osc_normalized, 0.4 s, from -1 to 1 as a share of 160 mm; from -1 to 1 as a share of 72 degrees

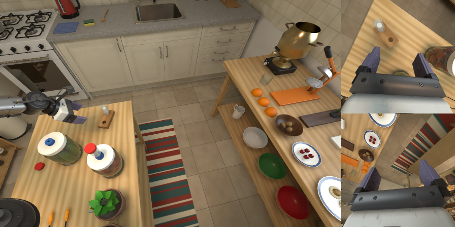R 598 -459 428, 4 4 -100, -100 1 -4, 94. L 316 607 200, 50 -23 -84, -42 -91 0, 80. Base. Camera 220 38 777, 47 30 -83, 54 -84 0

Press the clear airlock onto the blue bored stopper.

[0.000, 0.000, 0.000, 0.000, 0.000, 0.000, -1.00, 0.176, 0.007, -0.050, -0.021, -0.086, 0.244, -0.70, 0.000, 0.000, 0.000]
